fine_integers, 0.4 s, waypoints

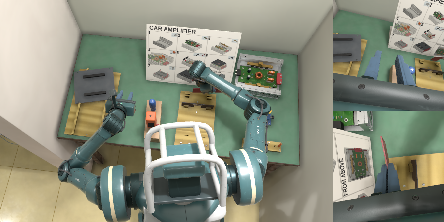R 525 -230 99, -7 -40 -91, -99 13 1, 1. L 462 163 293, 78 -22 -58, -27 -96 1, 30. Base. Camera -103 48 1539, 35 -3 -93, -13 -99 -2
52468,-22987,9897,18408,-20983,3797,100,46233,16259,29317,26587,-3608,13677,2960,0,0,0

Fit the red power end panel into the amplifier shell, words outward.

54568,-34797,11506,23060,-16761,4846,0,46224,16257,29321,26596,-3607,13681,2960,-4,4,0
